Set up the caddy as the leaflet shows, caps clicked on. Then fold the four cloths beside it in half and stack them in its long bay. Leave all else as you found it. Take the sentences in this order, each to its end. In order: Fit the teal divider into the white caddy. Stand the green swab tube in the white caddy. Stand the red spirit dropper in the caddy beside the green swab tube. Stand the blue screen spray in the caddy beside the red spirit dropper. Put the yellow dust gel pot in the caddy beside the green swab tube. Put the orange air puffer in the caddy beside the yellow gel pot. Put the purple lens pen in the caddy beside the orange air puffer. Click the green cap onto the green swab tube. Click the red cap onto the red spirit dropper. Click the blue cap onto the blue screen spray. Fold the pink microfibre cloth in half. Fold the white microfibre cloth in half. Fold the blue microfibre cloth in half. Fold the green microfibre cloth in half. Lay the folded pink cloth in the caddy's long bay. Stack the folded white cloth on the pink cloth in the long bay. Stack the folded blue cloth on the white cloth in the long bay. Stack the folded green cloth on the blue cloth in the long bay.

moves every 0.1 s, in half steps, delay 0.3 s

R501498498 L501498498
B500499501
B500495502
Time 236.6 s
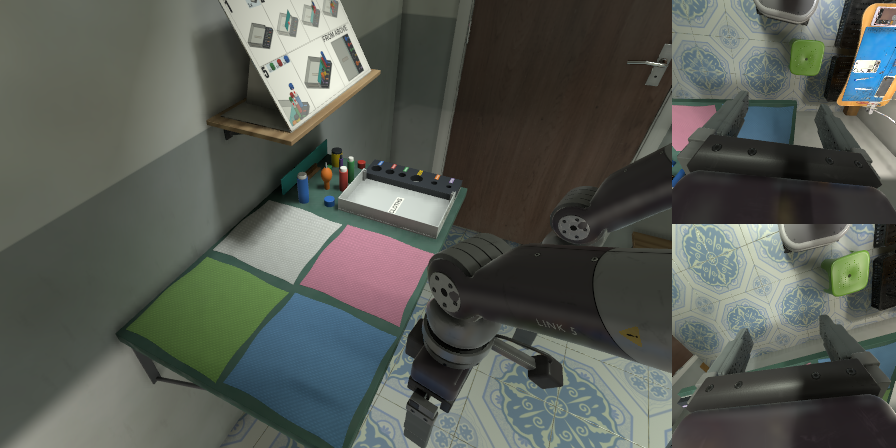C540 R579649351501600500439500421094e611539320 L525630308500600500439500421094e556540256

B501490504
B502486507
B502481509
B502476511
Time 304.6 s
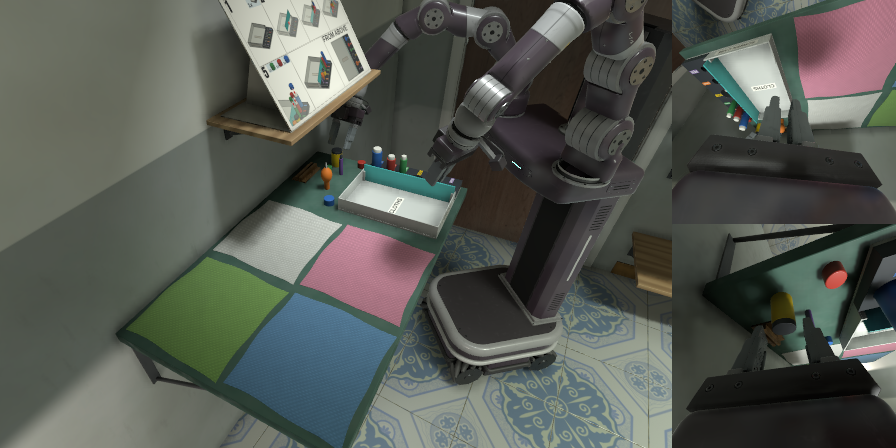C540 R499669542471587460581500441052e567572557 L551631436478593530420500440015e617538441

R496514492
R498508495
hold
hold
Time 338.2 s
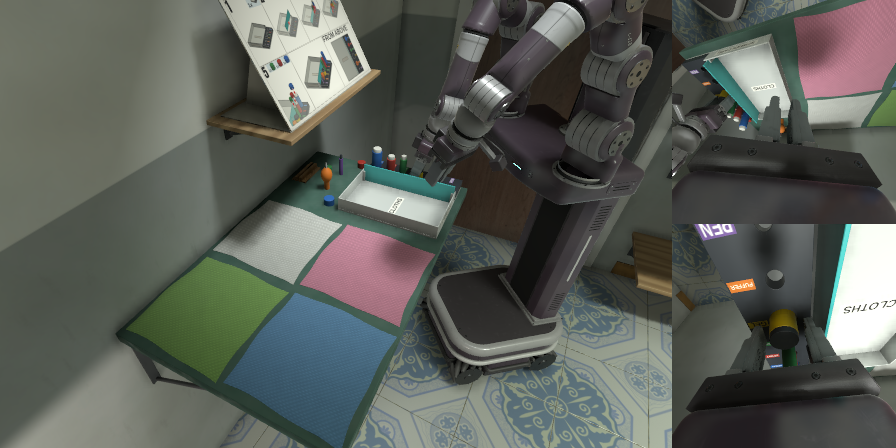C540 R558672507475596513456500410054e596554519 L551631436478593530420500440015e617538441

R490446486502502505500
R471446479505502510500
R453452475508504513500
R443458474507504515500
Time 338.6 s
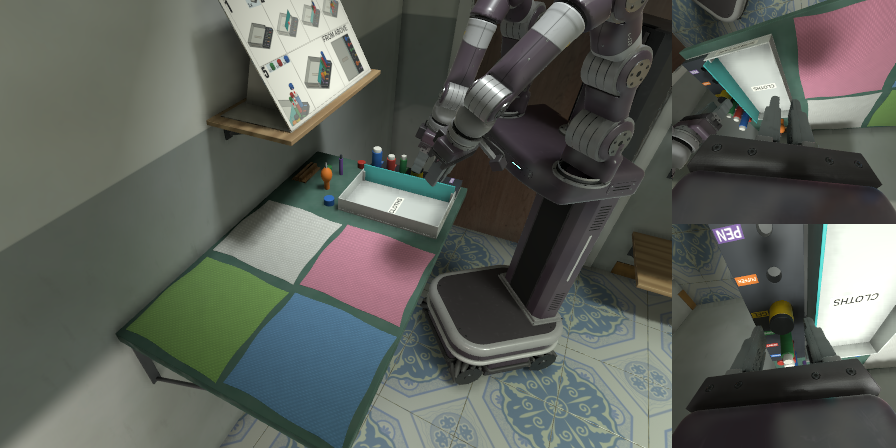C540 R559662506475596513456500410054e600548521 L551631436478593530420500440015e617538441

R438470478507502515500
R433480481506502513500
R429492486504502512500
R424498488504500512500
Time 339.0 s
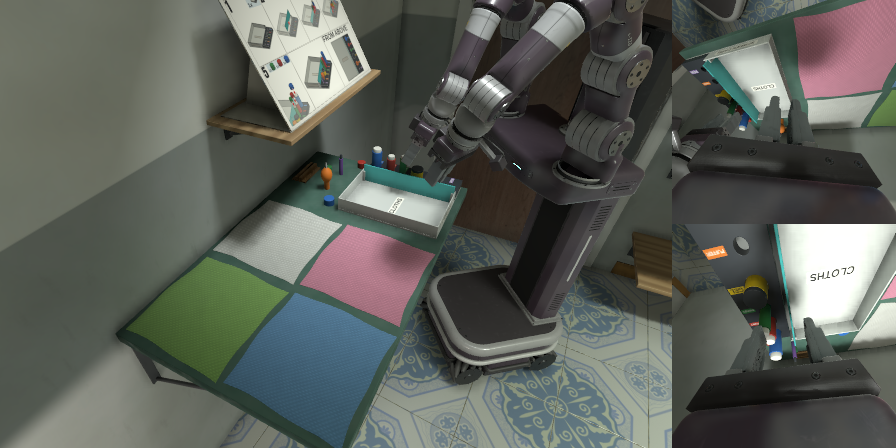C540 R546653500465592519454500411054e600547519 L551631436478593530420500440015e617538441

R423502490505498510500
R425502491507498511500
R425502491504500512500
R424504493504500512500
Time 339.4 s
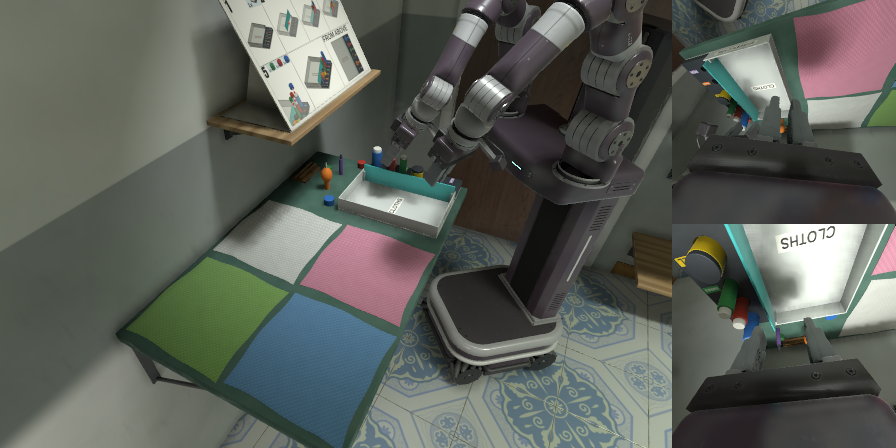C540 R530652496458588523453500412054e593552515 L551631436478593530420500440015e617538441

R426510500505500510500
R432516508503500510500
R434522519502498507500
R440528528501498504500
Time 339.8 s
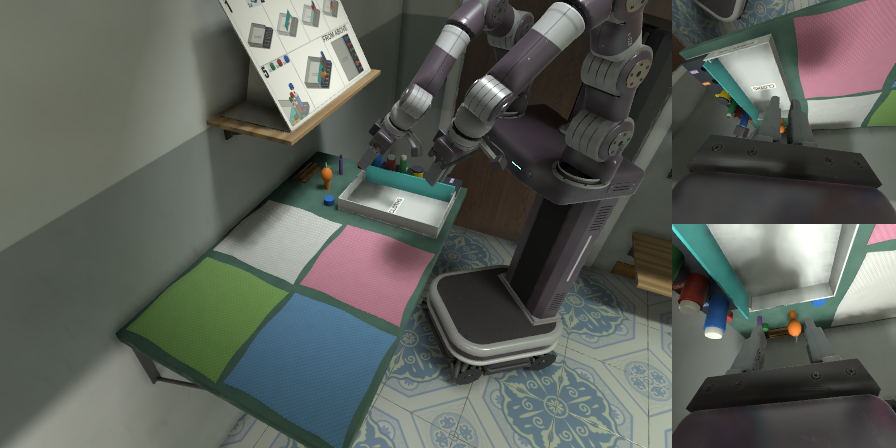C540 R516653495453584526453501412054e586558512 L551631436478593530420500440015e617538441

R445530532501500504500
R452528530501500504500
R462522525501498504500
R473516518
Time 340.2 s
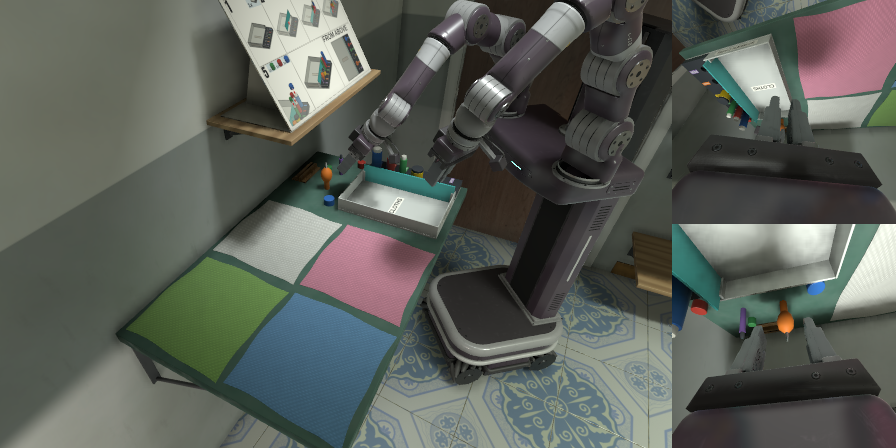C540 R502658498450582527453501412054e578566511 L551631436478593530420500440015e617538441

R485508512
hold
hold
hold
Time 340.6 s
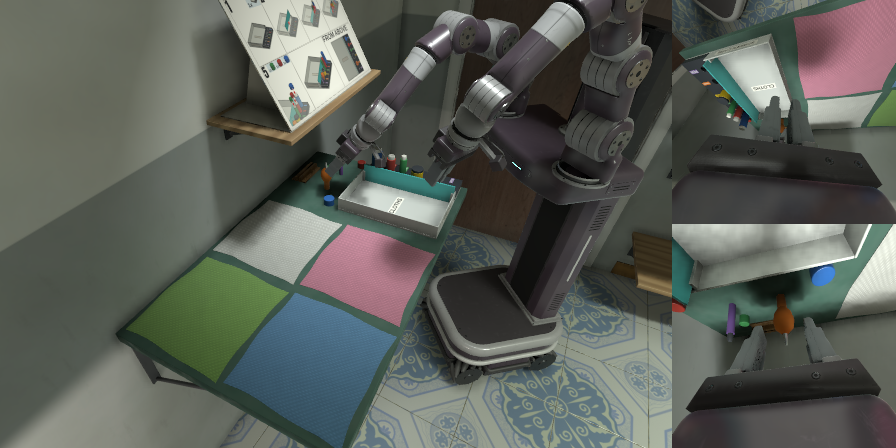C540 R494663503449581527453500412054e571572513 L551631436478593530420500440015e617538441

hold
R499502502
R494508504
R491514507
R489518509
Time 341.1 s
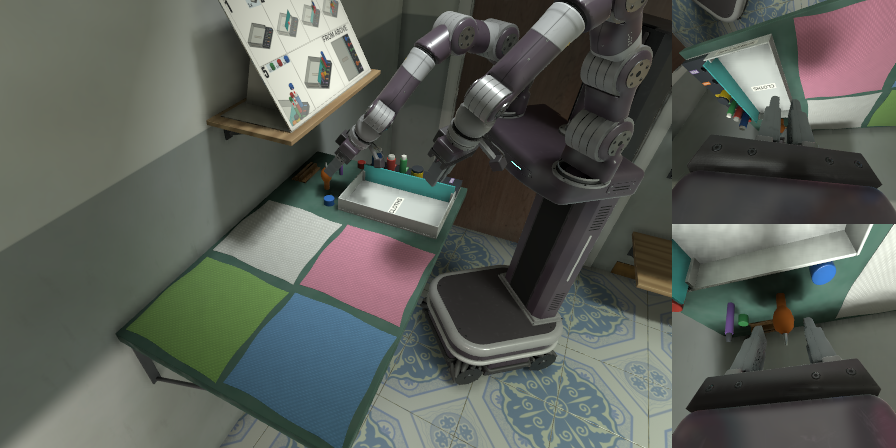C540 R494663503448581527453500412054e571572513 L551631436478593530420500440015e617538441

R488522511502502501500
R488522511
R489522509
R489520509499500502500
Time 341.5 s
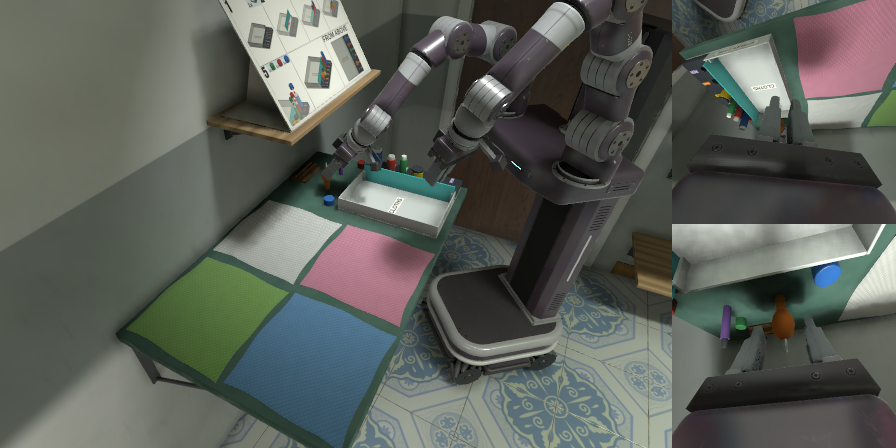C540 R491668504449581528453500412054e569577513 L551631436478593530420500440015e617538441

R491514507
R494508506
R497504503
hold
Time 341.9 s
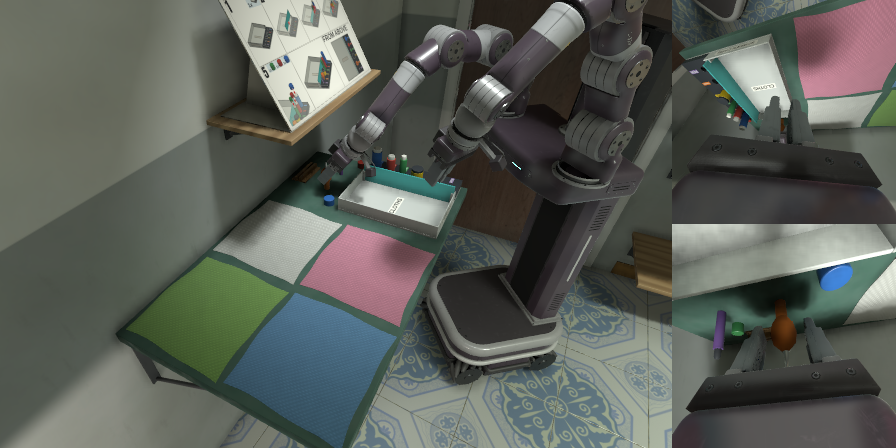C540 R489672506448581528452500412054e567580513 L551631436478593530420500440015e617538441

hold
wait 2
R501498503500500500497
hold
R502498501500500500497
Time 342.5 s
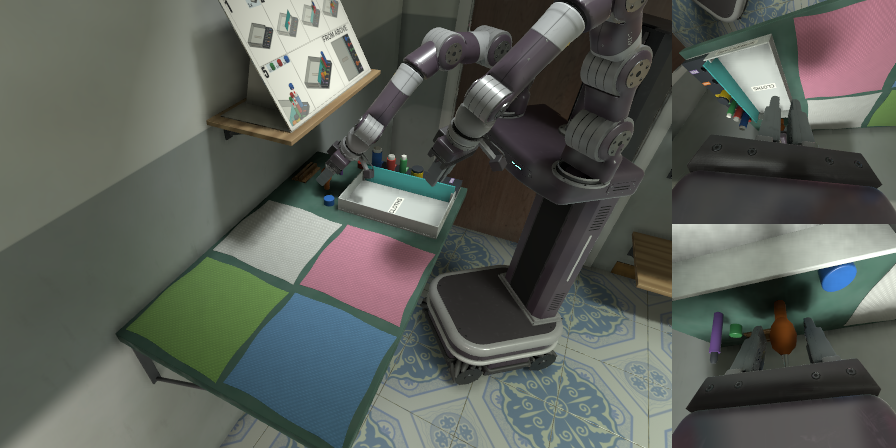C540 R488673506448581528453500412054e566582513 L551631436478593530420500440015e617538441

hold
R502498501500500500497
hold
R501498503500500500497
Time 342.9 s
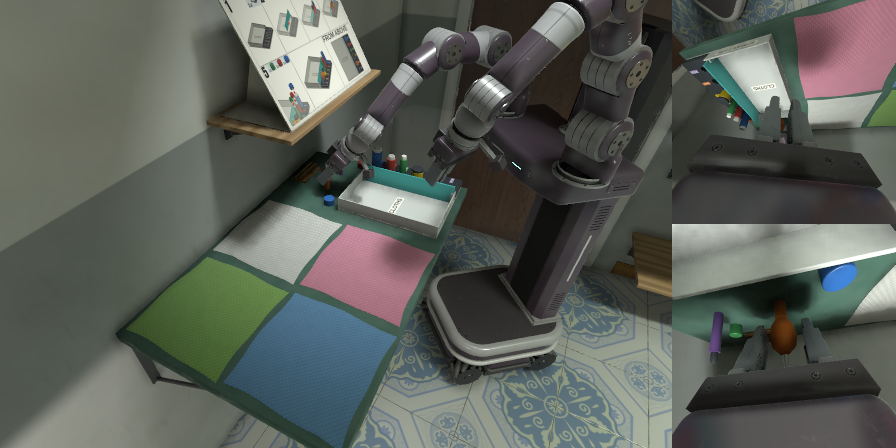C540 R488673506448581528453500412048e566582513 L551631436478593530420500440015e617538441

hold
R504498501499500502497
hold
R502498501500500500497
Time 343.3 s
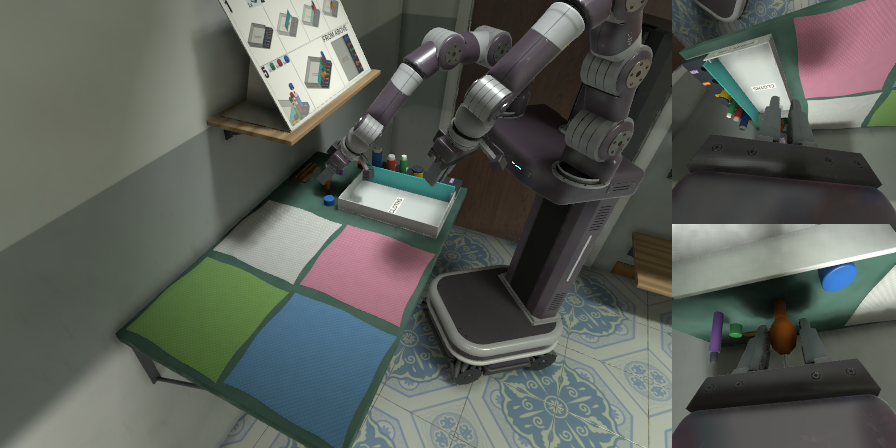C540 R488673506448581528453501412042e566582513 L551631436478593530420500440015e617538441

hold
R501498503500500500497
hold
hold
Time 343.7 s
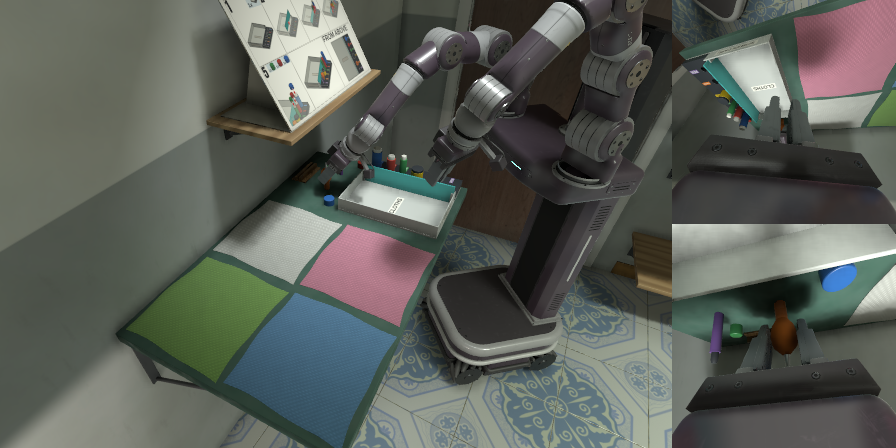C540 R488673506448581528453500412036e566582513 L551631436478593530420500440015e617538441

R502498501500500500497
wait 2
R504484499
R510470497
R515460494499500502500
R521458495
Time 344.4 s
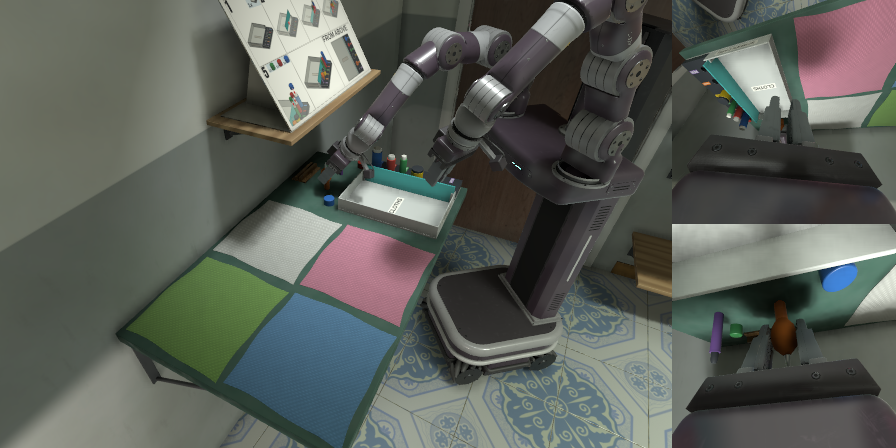C540 R488673506448581528453500412035e566582513 L551631436478593530420500440015e617538441

R534452488501500503500
R548452483
R558456480
R562464479502500501500
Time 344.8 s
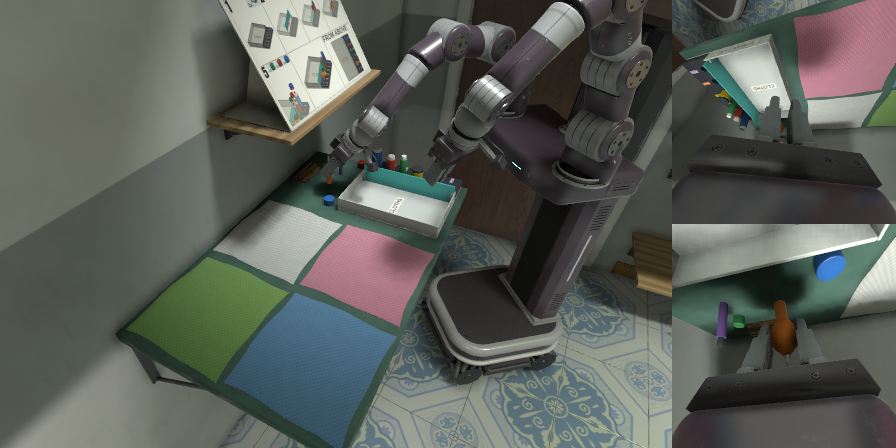C540 R490666505447580528453500412035e569575514 L551631436478593530420500440015e617538441

R566472481
R568478481500500500500
R570482482
R572486483e535468491 Le498502499
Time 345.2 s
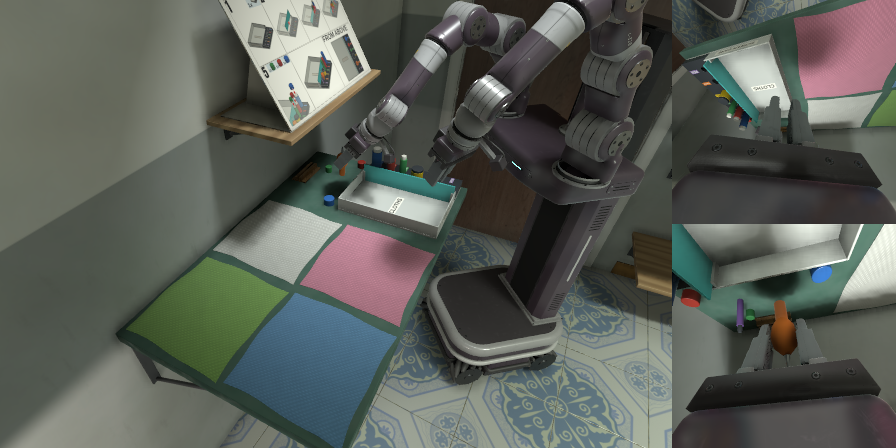C540 R501656501446579529453500412035e578566512 L551631436478593530420500440015e617538441

R572488483499502497500
R572490481
R574490483
R575490486499500497500
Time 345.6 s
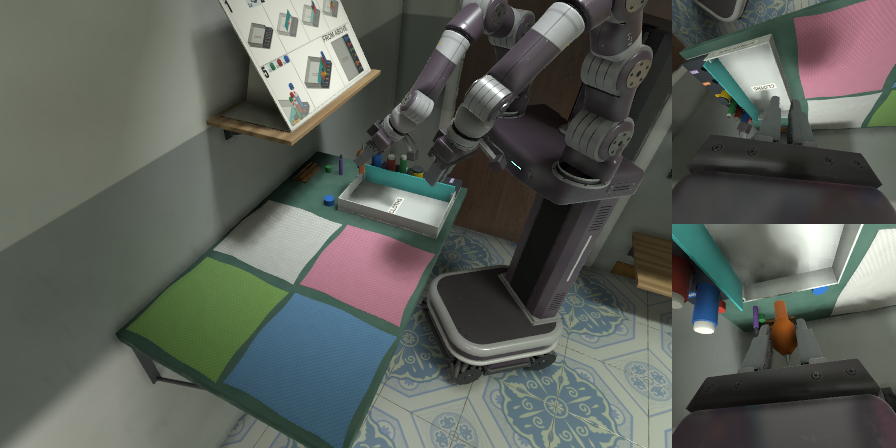C540 R516652497445579528453500412035e587559511 L551631436478593530420500440015e617538441

R573492490
R573494496
R575498505
R573498510
